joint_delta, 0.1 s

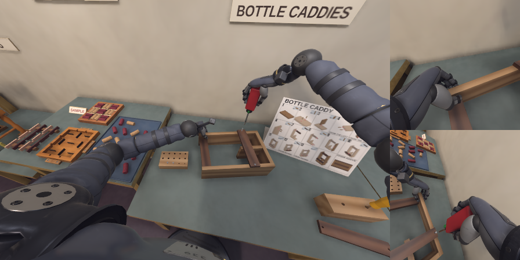R joints 89 20 -75 59 98 -68 -24, 672 -44 308, -3 4 -100, 49 87 2, 33, tips -2 22 122, 23 67 125, 5 73 126, -12 78 122, -27 68 109. L joints 41 37 -57 100 21 -64 89, 606 134 86, 17 -39 -90, -92 -40 0, 13, tips 15 -30 124, 21 -58 125, 4 -59 124, -13 -60 121, -28 -60 109. Torso joints 741. Base. Head 20 47. Camera 126 27 652, 64 23 -73, 34 -94 0

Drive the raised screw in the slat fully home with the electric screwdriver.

R500502494499510506497486t508534490i499483494m500488497r500494500l500500500 L500500500501500499501487t501485495i499509497m500504498r500502499l500501500 B500500500
